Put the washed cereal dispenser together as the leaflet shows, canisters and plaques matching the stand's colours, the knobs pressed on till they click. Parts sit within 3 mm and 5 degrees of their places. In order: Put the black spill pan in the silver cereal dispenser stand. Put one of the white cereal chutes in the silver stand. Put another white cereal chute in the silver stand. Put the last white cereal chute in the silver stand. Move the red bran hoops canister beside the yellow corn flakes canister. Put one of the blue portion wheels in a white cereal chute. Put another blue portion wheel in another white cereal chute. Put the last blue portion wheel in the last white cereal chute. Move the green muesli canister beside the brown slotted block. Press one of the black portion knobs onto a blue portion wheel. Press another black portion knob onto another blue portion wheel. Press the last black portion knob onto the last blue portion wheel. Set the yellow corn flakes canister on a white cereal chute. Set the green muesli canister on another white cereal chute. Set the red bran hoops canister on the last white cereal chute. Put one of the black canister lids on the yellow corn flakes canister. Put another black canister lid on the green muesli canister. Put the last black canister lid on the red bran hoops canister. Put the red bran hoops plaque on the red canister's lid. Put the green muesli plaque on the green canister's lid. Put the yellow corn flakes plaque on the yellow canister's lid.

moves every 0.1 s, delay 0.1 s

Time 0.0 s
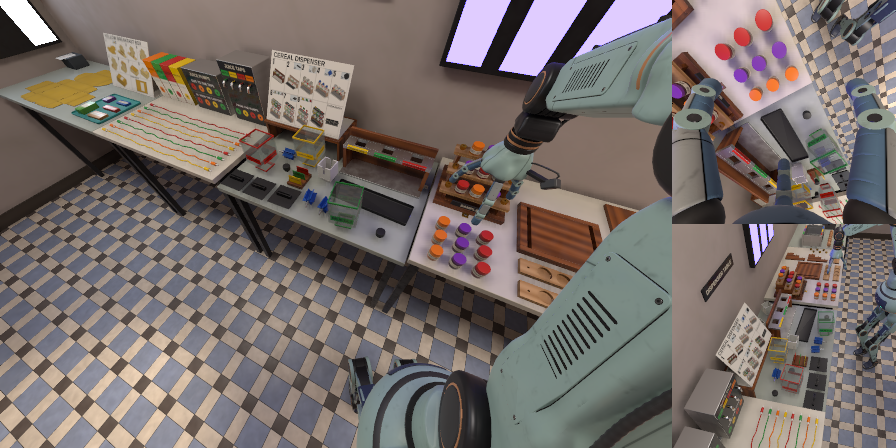C554 R593608348500600501400500493142t500418647i571541647m429541647e562515272

hold
B502501500
B506504500
B513508500
B519511501
B526515501
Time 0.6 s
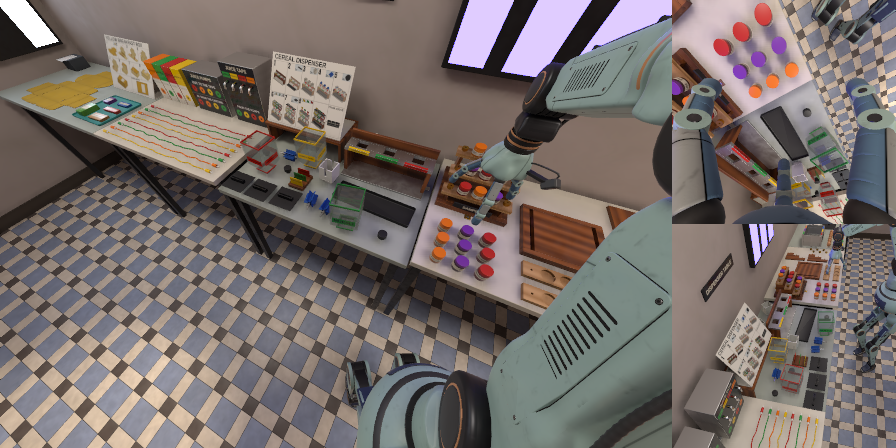C554 R593608348500600501400500492142t500418647i571541647m429541647e562515272

B532519501
B536522501
B541524501
B546527501
B549529501
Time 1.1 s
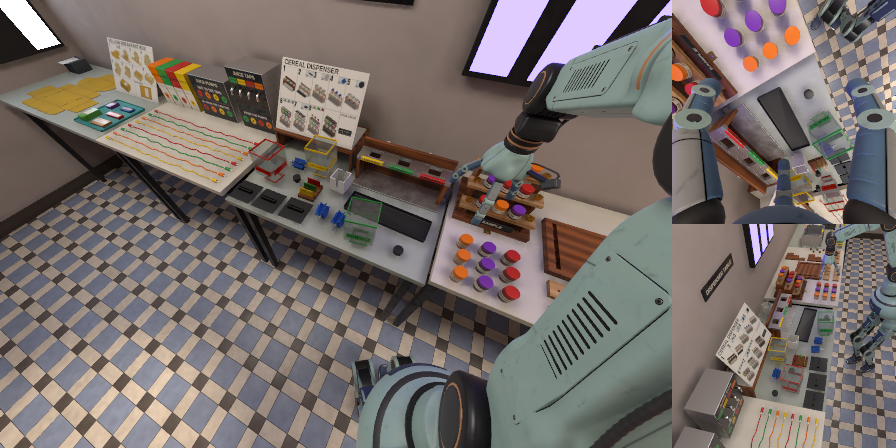C554 R593608348500600501400500493142t500418647i571541647m429541647e563515270

B552532502
B555533502
B557534502
B560536502
B560536501
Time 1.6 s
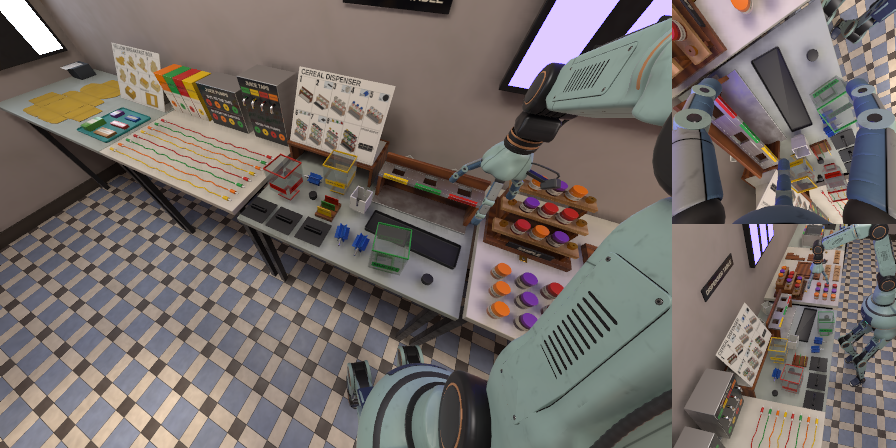C554 R593608348500600501400500493142t500418647i571541647m429541647e564515269

B561536501
B561537502
B559536502
B558535502
B555532502
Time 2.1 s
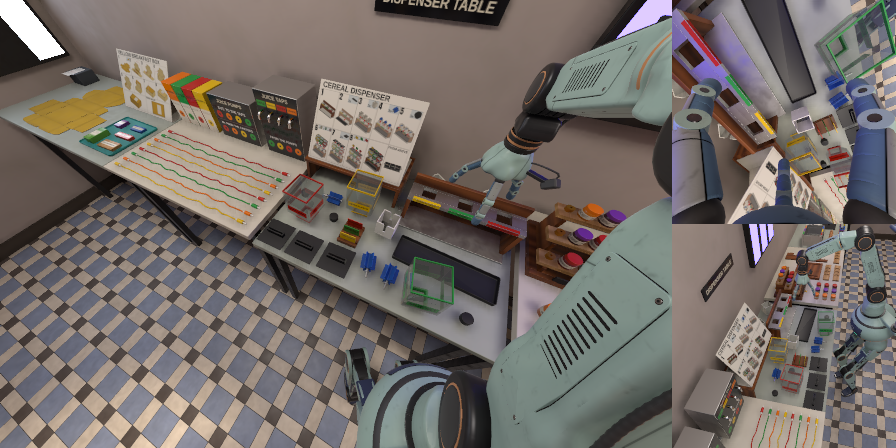C554 R593608348500600501400500493142t500418647i571541647m429541647e564515269

B551530501
B547528501
B544527501
B539523501
B534520501
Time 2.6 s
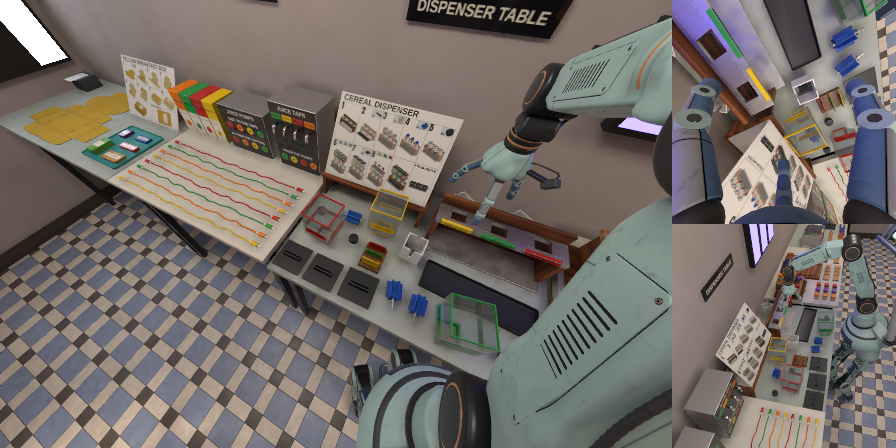C554 R593608348500600501400500493142t500418647i571541647m429541647e564515270

B528517501
B522514501
B516510501
B510505500
B504502500
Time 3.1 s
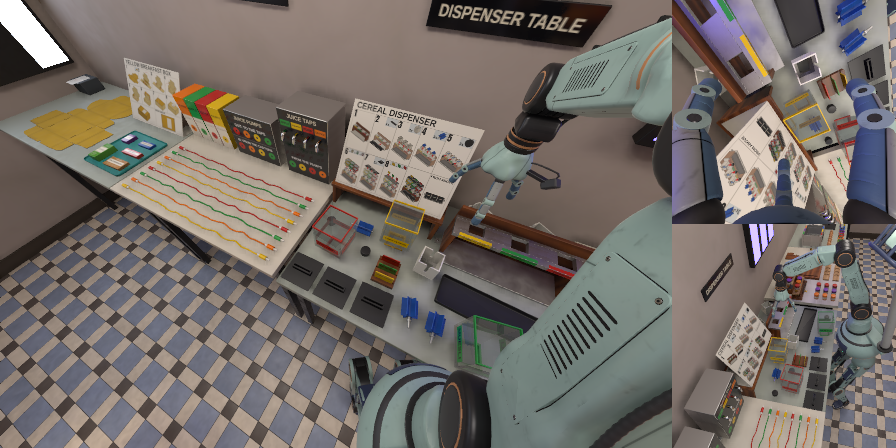C554 R593608348500600500400500493142t500418647i571541647m429541647e563515271

hold
hold
hold
hold
R504506497500503500500t500505500i495497500m505497500
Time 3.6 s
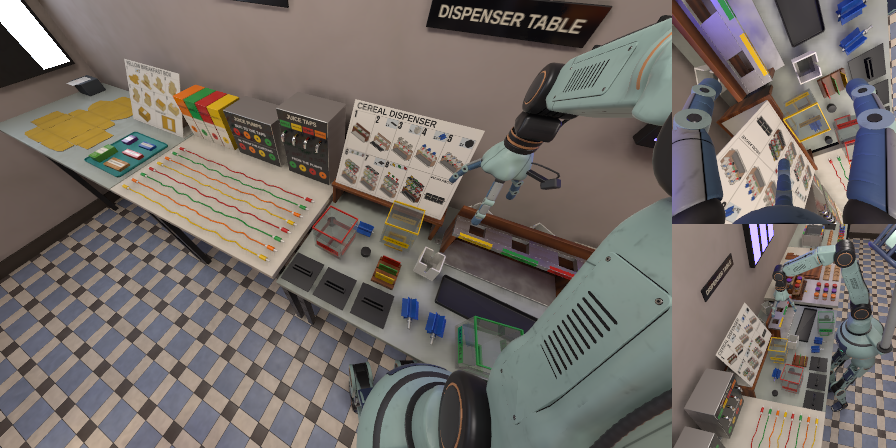C554 R593608348500600501400500493142t500418647i571541647m429541647e562515272

R508512492500507500500t500512500i490494500m510494500
R513518488499517499500t500511500i490494500m510494500
R516523486498528499500t500509499i491495499m509495499
R515524486498537499500t500506500i491495500m509495500
R514521487498541499500t500505500i490495500m510495500
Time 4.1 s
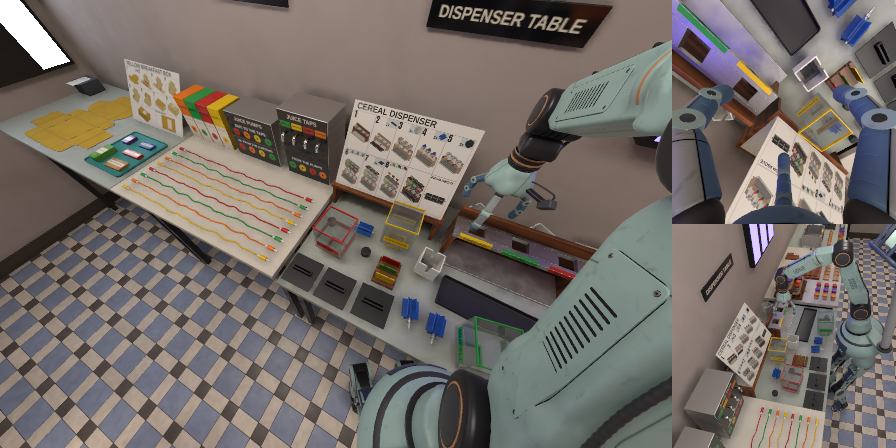C554 R599617343500600499403501526118t500432647i558533647m442533647e564516273

R512518488498543499500t500506500i490494500m510494500
R511516489498543499500t500507500i490494500m510494500
R510516489498544498500t500508500i490494500m510494500
R510516490498544498500t500508500i490494500m510494500
R510516490498544498500t500508500i490494500m510494500
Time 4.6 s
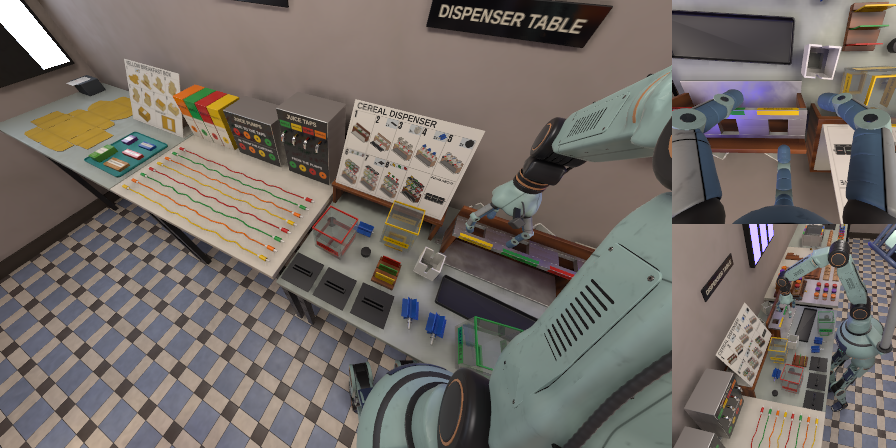C554 R605627336500600495454504589088t500443647i543525647m457525647e568518276

R510516490497543498500t500509500i490494500m510494500
R511516490497544497500t500509500i489494500m511494500
R510516491497543497500t500511500i489494500m511494500
R510516490497544497500t500512500i489494500m511494500
R510516490497545496500t500512500i490494500m510494500
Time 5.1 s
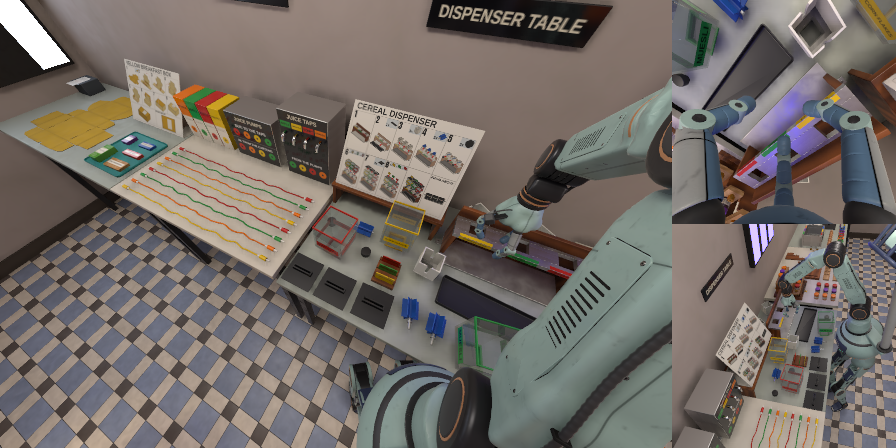C554 R611636331498600491535510593054t500458647i527516647m473516647e572520280

R509516490496544496500t500512500i495497500m505497500
R509516490496543496500t500513500i496497500m504498500
R510516490496544495500t500507500i498499499m502499499
R509515490496543495500t500508497i487493494m513492494
R509515490496543494500t500504500i499500500m501499500
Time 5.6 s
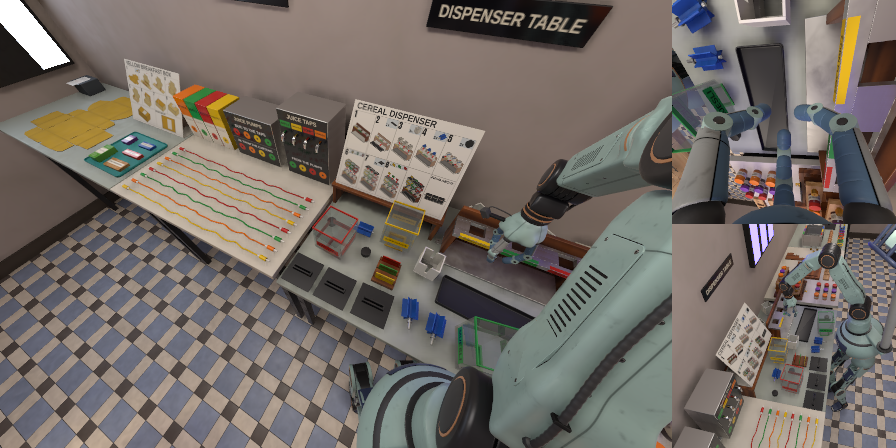C554 R616645325495599486593509535029t500475647i518511646m481511646e578524283

R509516491496544494500t500508497i491495496m509495496
R509516491496544494500t500515493i484491490m516491490
R509515491496543494500t500499501i505502502m496503502
R509516491495543494500
R509516491495544493500
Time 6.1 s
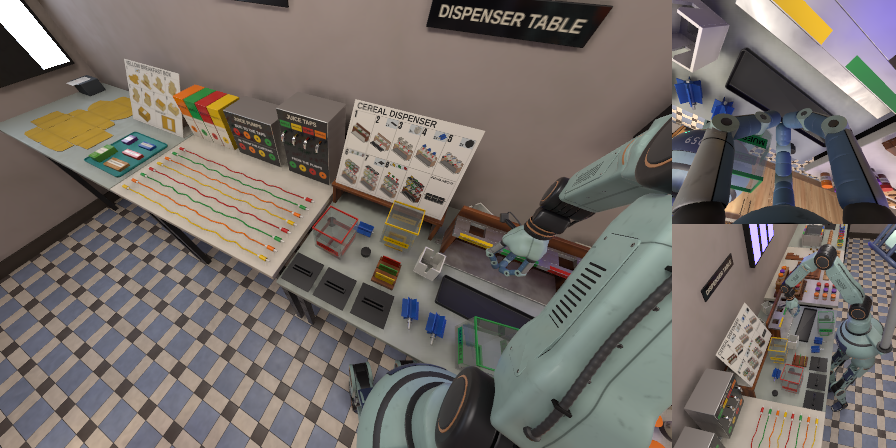C554 R621654320493598483589499454010t500484644i510505643m490505643e584528287

R509515490495544493500
R508515490494543493500
R509516491494543493500
R509516491494543492500m499500500
R509517491494543492500
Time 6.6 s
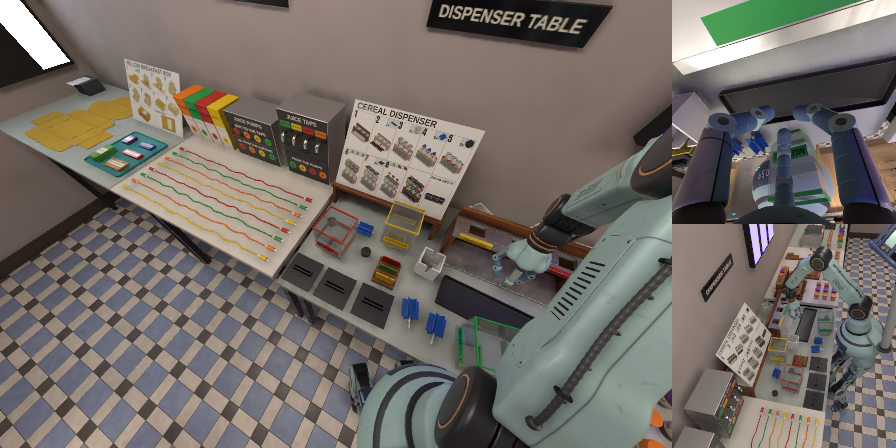C554 R626662314489597480525483405026t500479647i518510647m483510647e591534289

R510519489494542492500
R512522487494538493500
R513523487494532494500
R512520489496521496500
R508515492499510497500
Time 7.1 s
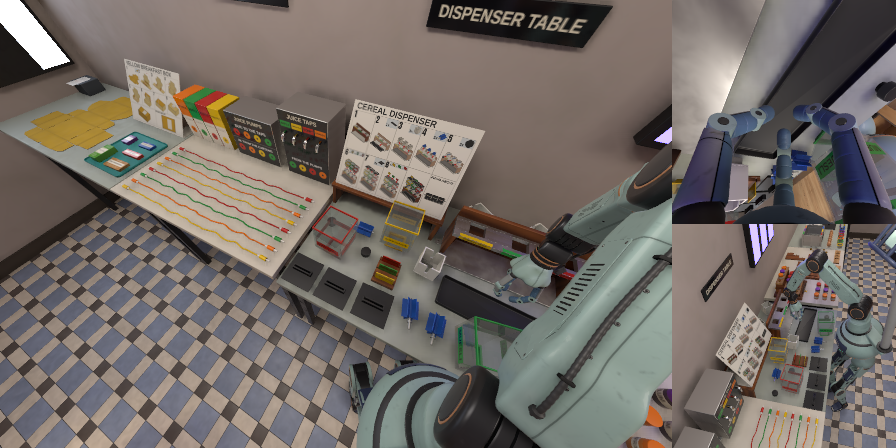C554 R632674308486596477456474414026t500479647i518510647m482510647e600542292

R504508495500504498500
hold
R500499500500500500500
hold
R500500500
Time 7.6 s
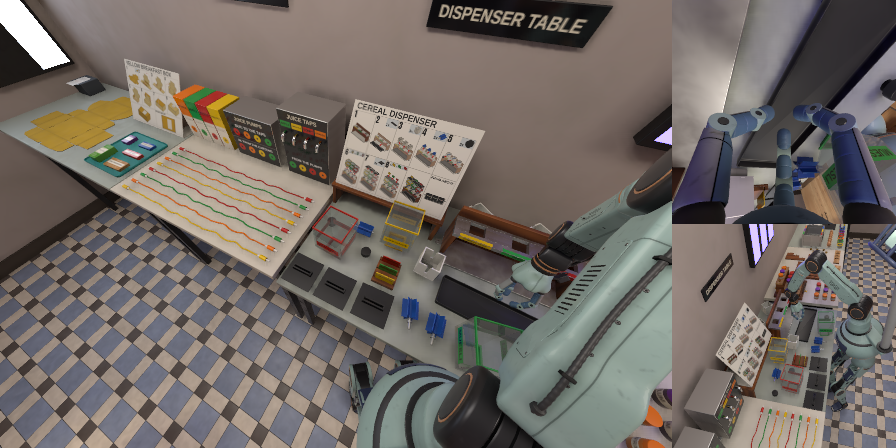C554 R634677306487597478450474417026t500479647i518510647m482510647e603544292

hold
R500501500
R500505501
R501511502500499500500
R501517501
R501520501
R501518501501500500500
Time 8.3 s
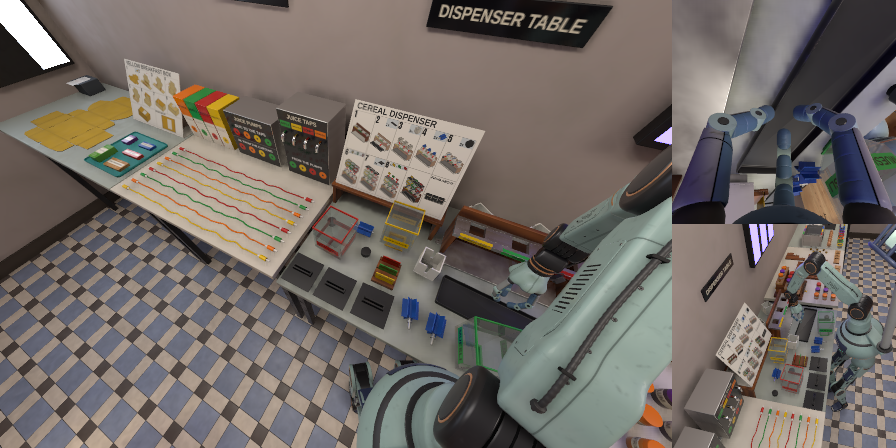C554 R634681306487597477451474417026t500479647i518510647m482510647e605547294

R500513500
R500507499
R500502500
hold
hold
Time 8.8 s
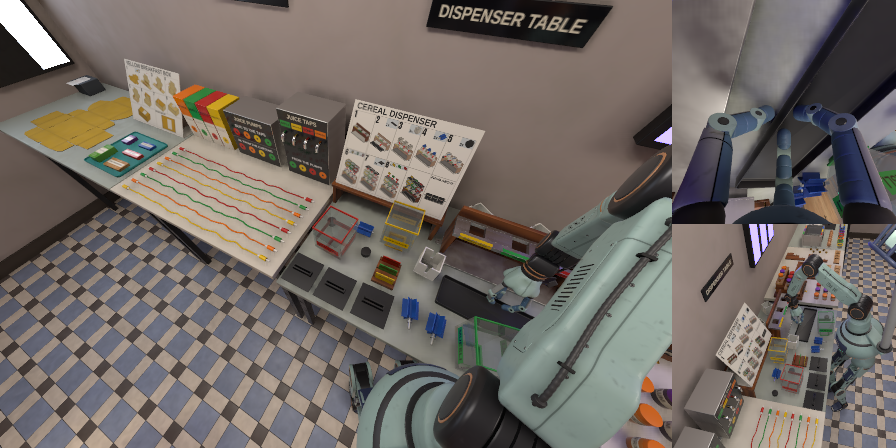C554 R634687307487597478451475417026t500479647i518510647m482510647e607552295

Rt500505500i495498500m504498500
hold
R500501500t500505500i495498500m504497500
Rt500505500i495497500m505497500
R500501500t500505500i495497500
R500501500t500505500i495497500m505497500
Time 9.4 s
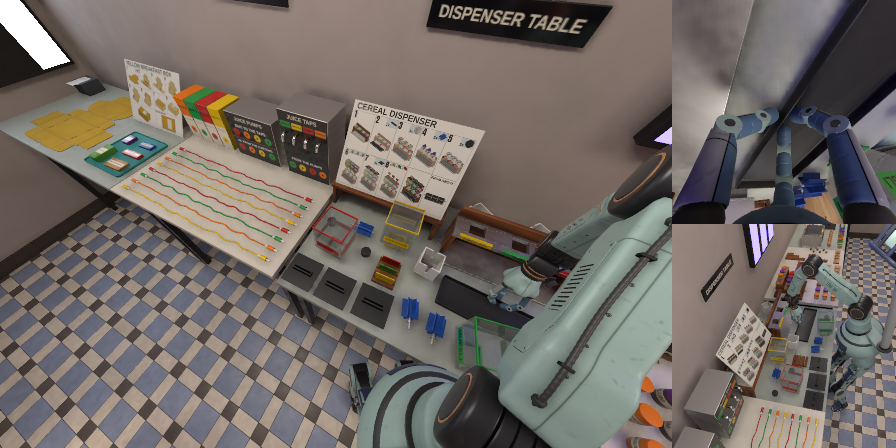C554 R634687307487597478451475417014t500485647i513508647m486508647e607552295

R500501500t500505500i495497500m505497500
Rt500499500i495497500m505497500
Ri494496499m506497499
Rt500507497i492494495m508495495
R500499500t500521489i478487482m522487483
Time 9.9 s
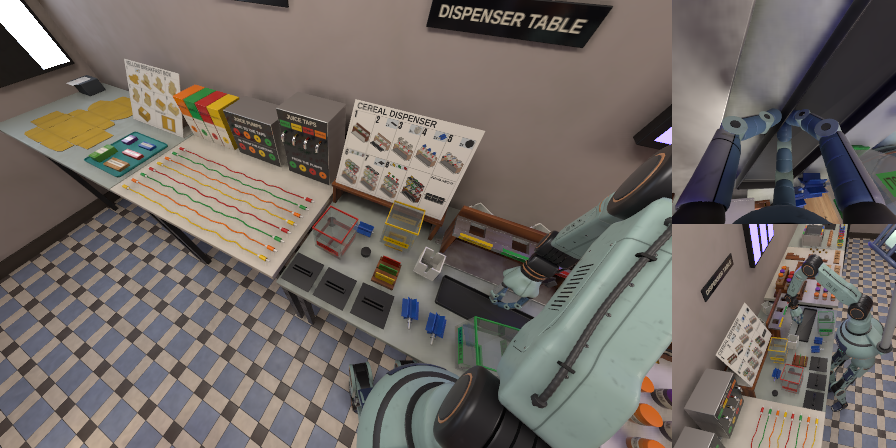C554 R634688307487597478451475417004t500487647i507505648m492505648e607552296

R500492500t500531480i467481467m533481468
R500482500t500532476i465479461m535479462
R500468500i465478462m535479463
R500455500t500530478
R500444500t500529478
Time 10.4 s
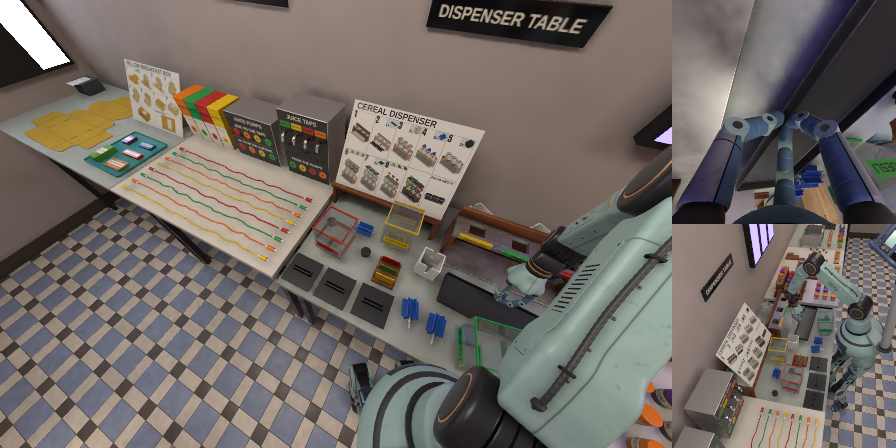C554 R634680307487597479451475417000t500492645i504505646m495505646e604546293

R500437500
R500432500
R500431499
R501432499499499500500
R504437498498495498500
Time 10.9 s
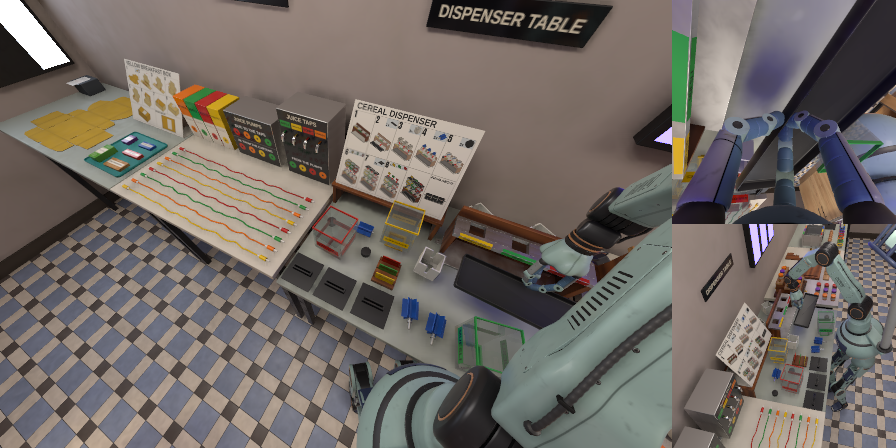C554 R634645306487597479451476417000t500492645i504505646m495505646e590527280

R516450497496482491500
R529465496493469485500
R534471499491463482500
R534473503491462481500
R530472508491461481500
